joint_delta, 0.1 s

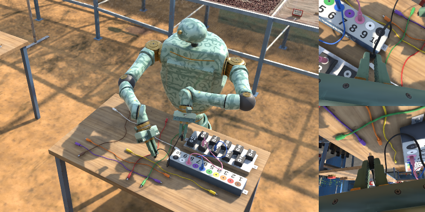R joints 91 12 -72 56 -113 64 131, 719 4 113, 38 56 -73, -90 40 -16, 12. L joints 103 26 -95 116 87 -115 139, 548 90 109, 62 12 -77, 18 -98 -1, 12. Torso joints 238. Base. Camera 1894 410 1341, -75 -25 -61, -34 94 4

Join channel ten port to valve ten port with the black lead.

R492496507501497487525488 L495507495504475500499489 B500500500
